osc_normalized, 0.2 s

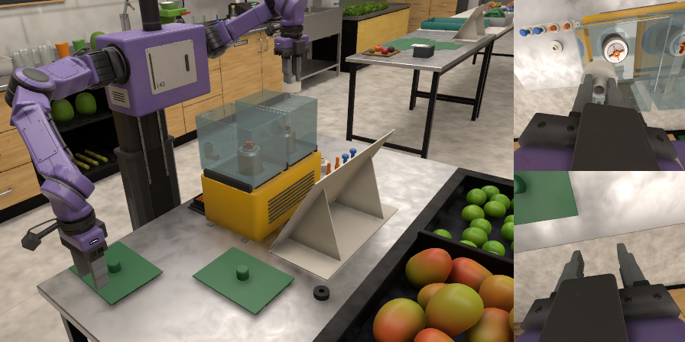R 519 -595 146, 1 0 -100, 100 0 1, 54. L 507 147 399, 0 1 -100, -30 -95 -1, 22. Base. Camera 1238 -884 718, -58 68 -45, 77 64 -4

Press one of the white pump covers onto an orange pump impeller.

[0.000, 0.000, 0.000, 0.000, 0.000, 0.000, -0.14, 0.002, -0.114, -0.207, 0.000, 0.000, 0.000, 1.00, 0.000, 0.000, 0.000]
